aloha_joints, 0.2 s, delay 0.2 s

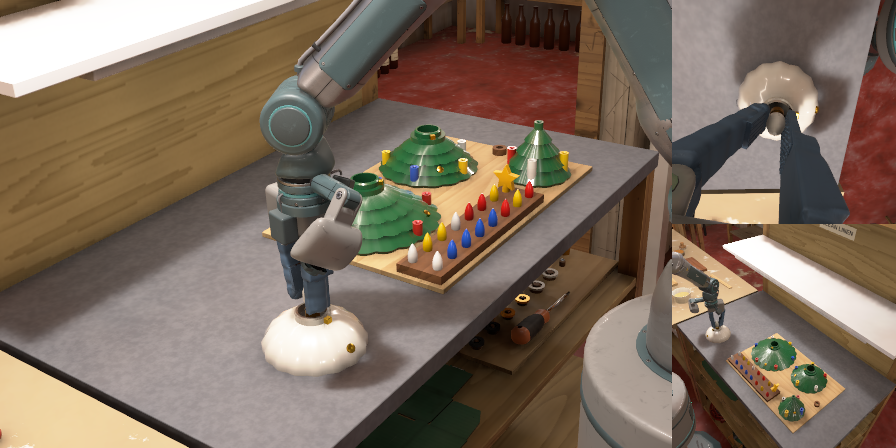R joints -40 23 114 0 44 -46, 396 310 74, 0 -1 -100, -100 5 0, 20. Torso joints 163. Camera -447 891 690, 72 -53 -45, -61 -79 -6
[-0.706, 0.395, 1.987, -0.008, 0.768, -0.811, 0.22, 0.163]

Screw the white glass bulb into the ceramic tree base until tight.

[-0.712, 0.405, 1.969, -0.008, 0.765, 0.127, 0.10, 0.163]
